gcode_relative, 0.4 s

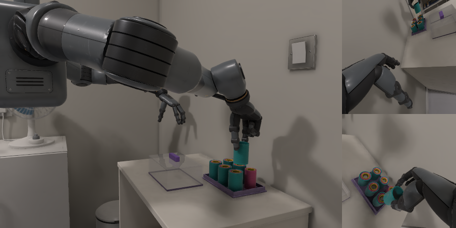R 587 -283 153, 0 1 -100, 97 23 0, 25, tips 16 16 124, 25 68 125, 6 45 64, -14 42 57. L 659 283 150, 0 1 -100, -50 87 1, 96, tips 17 13 122, 29 -106 123, 6 -107 125, -18 -107 121. Camera 26 -845 319, 49 87 -10, 87 -49 1

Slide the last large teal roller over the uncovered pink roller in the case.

T1 G91 G1 X41.9 Y4.2 Z-8.9 A0.2 B0.0 C12.3 S9.0
